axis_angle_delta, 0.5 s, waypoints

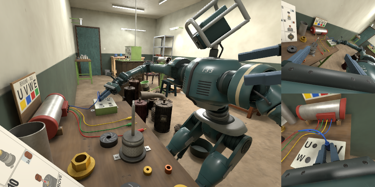R 543 -316 65, 80 33 -50, 39 -92 0, 14. L 292 304 322, 55 -79 -27, -72 -62 33, 110. Base. Camera 630 485 348, -38 -87 -31, -92 39 3

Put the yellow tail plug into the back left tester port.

right position: 0.0 0.0 0.3; rotation: 0.61 0.79 -0.05 0.2; gripper: 2.9
left position: 0.0 0.0 0.0
